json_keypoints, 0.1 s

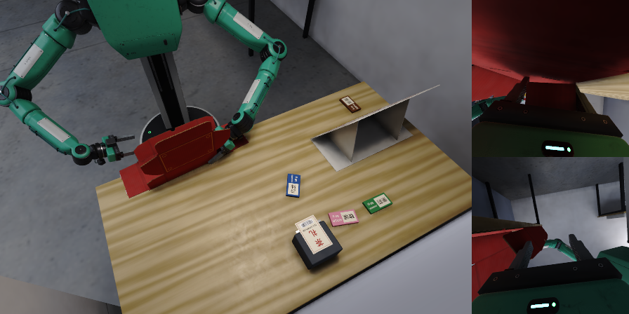R 458 -167 824, -23 93 -30, -97 -24 0, 75. L 584 129 797, 15 -83 -54, 98 19 -2, 84. Base. Camera 1278 97 1777, -54 12 -83, 27 96 -3
{"right": {"points": [485.7, -278.3, 860.4, 504.3, -155.9, 824.3, 412.5, -178.4, 824.4]}, "left": {"points": [565.5, 228.4, 860.9, 634.8, 138.8, 795.7, 532.8, 118.8, 797.5]}, "base": [0.0, 0.0, 0.000]}

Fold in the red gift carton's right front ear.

{"right": {"points": [514.7, -260.4, 860.6, 533.3, -138.2, 823.6, 441.4, -160.7, 824.0]}, "left": {"points": [563.4, 227.6, 853.9, 633.9, 139.3, 788.2, 532.0, 119.5, 787.5]}}
